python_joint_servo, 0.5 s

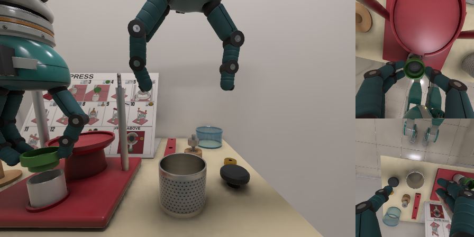R joints 137 45 -77 113 114 -88 -7, 369 8 203, 0 -1 -100, -26 97 -1, 92, tips 0 -55 145, 12 54 147, -12 54 146. L joints 117 89 -81 139 -79 81 1, 361 222 104, -1 1 -100, 26 -96 -1, 38, tips 0 29 145, 12 -27 146, -12 -27 146. Torso joints 363. Base. Head 4 9. Camera 185 7 182, 98 8 -16, 8 -100 0
right.servo_j([2.399, 0.792, -1.343, 1.975, 1.988, -1.543, -0.125])
right.gripper.move(0.092)
right.move_thumb(0.000, -0.055, 0.145)
right.move_index(0.012, 0.054, 0.147)
right.move_middle(-0.012, 0.054, 0.146)
left.servo_j([2.042, 1.551, -1.415, 2.426, -1.385, 1.421, 0.013])
left.gripper.move(0.038)
left.move_thumb(0.000, 0.029, 0.145)
left.move_index(0.012, -0.027, 0.146)
left.move_middle(-0.012, -0.027, 0.146)
torso.move(0.363)
base.move(0.000, 0.000, 0.000)
head.move(0.077, 0.164)

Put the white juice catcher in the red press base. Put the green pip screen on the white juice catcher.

right.gripper.move(0.093)
right.move_thumb(0.000, -0.056, 0.145)
right.move_middle(-0.012, 0.055, 0.146)
left.servo_j([2.022, 1.547, -1.423, 2.433, -1.414, 1.408, 0.020])
left.gripper.move(0.024)
left.move_thumb(0.000, 0.018, 0.143)
left.move_index(0.012, -0.018, 0.144)
left.move_middle(-0.012, -0.019, 0.145)
